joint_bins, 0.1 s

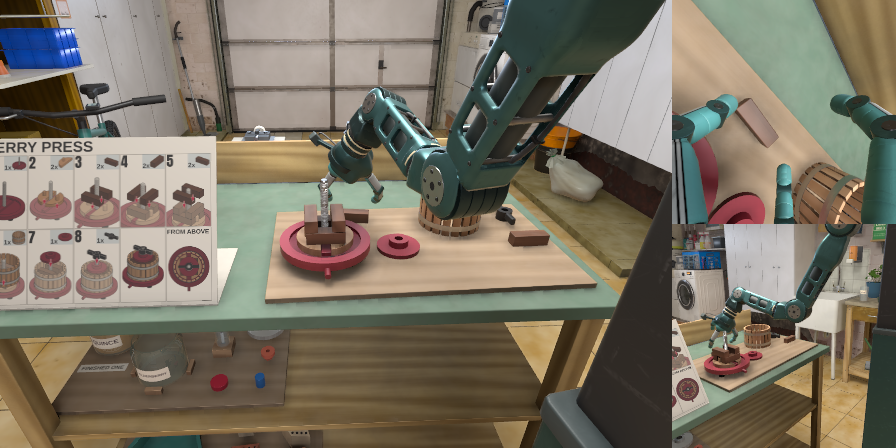R joints -6 21 85 25 -79 72, 628 66 105, 61 -19 -77, 11 -94 32, 105, tips 0 -61 153, 53 30 153, -53 30 153. Torso joints 736. Base. Camera -198 272 458, 86 -17 -47, -20 -98 0

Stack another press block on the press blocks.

128 128 127 128 129 127 182 128 128 128 128 128 128 128 128 128 128 128 128 128
